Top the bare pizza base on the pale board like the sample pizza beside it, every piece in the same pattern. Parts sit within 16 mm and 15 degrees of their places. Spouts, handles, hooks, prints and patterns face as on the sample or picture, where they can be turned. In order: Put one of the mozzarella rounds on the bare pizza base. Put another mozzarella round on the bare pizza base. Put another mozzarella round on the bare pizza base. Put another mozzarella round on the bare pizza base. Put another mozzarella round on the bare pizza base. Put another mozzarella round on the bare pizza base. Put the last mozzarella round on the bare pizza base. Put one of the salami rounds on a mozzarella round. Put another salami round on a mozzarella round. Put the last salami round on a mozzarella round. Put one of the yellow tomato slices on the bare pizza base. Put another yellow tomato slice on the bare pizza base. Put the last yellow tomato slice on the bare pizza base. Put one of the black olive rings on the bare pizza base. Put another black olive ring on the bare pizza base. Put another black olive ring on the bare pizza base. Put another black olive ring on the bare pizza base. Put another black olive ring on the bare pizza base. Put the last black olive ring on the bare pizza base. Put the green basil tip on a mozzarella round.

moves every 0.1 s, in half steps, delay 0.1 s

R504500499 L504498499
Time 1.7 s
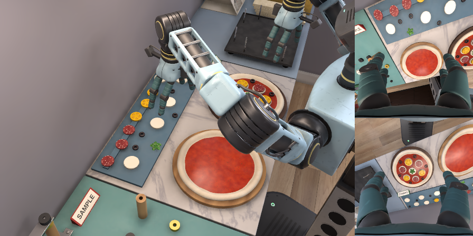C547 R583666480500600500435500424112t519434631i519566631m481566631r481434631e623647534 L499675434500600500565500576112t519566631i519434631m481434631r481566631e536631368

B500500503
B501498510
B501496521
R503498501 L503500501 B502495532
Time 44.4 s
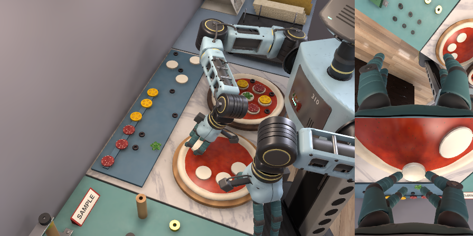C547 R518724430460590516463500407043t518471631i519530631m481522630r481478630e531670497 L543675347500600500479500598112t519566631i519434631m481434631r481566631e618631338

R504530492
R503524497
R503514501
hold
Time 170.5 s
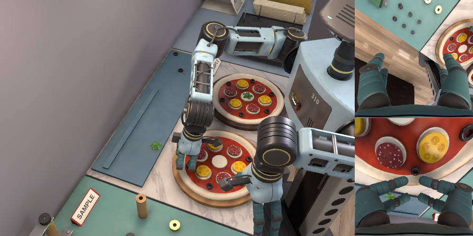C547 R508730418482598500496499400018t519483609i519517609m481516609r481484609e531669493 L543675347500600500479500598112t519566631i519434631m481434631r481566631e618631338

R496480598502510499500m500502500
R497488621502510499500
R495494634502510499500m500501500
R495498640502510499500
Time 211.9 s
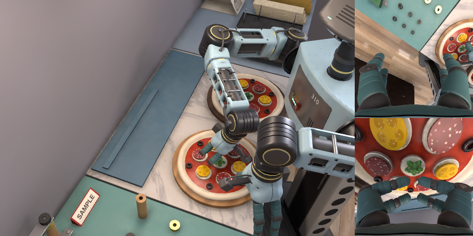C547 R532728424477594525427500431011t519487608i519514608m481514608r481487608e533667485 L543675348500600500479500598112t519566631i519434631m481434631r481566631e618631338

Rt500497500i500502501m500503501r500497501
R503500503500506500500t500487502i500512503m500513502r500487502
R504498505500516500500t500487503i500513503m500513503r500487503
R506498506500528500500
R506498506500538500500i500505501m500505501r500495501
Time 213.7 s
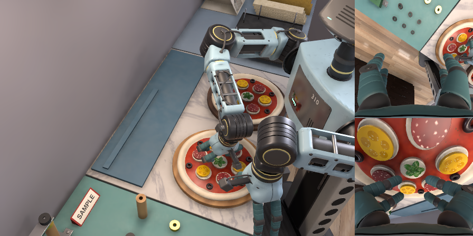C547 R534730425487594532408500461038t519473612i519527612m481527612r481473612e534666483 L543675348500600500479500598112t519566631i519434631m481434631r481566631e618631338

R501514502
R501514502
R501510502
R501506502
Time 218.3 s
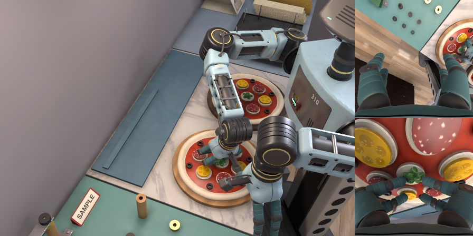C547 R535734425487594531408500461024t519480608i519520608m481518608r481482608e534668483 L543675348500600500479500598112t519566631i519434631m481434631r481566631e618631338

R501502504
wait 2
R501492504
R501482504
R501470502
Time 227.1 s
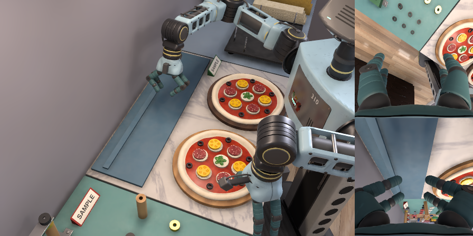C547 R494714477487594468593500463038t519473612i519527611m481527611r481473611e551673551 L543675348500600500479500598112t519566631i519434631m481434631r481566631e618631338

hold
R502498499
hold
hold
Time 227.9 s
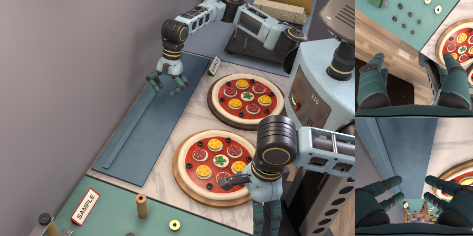C547 R494714476487594468593500463038t519473612i519527611m481527611r481473611e551673550 L543675348500600500479500598112t519566631i519434631m481434631r481566631e618631338

hold
hold
hold
hold
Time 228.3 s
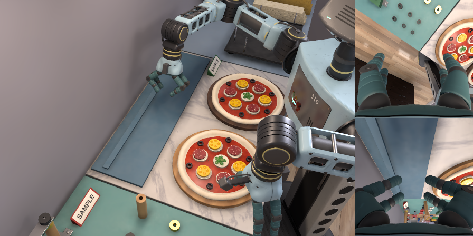C547 R494714476487594468593500463038t519473612i519527611m481527611r481473611e551673550 L543675348500600500479500598112t519566631i519434631m481434631r481566631e618631338

done
